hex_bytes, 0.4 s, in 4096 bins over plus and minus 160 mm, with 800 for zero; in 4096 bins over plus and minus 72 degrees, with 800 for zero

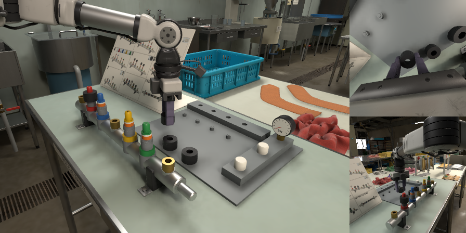R -17 294 585, -1 100 -1, 25 -1 -97, 36. Base. Camera 351, 0 45 89, 100 -1 0

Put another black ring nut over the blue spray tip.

6317AE61B80A8063E6C84800800800
